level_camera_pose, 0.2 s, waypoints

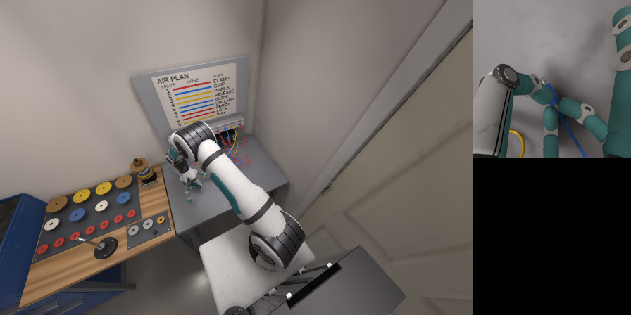R -235 855 480, 34 92 -21, -79 40 47, 13, tips 0 -13 130, 95 -31 142, 10 11 132, -10 11 132, -96 -31 142. Base. Camera 880, 0 77 64, 100 0 0
R441714370534592479421540547013t500500500i500500500m500500500r500500500l500500500 B500500500

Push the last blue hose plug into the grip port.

R441706370534592480421540547011t500499500i499501501m497499498r502500499l502501501
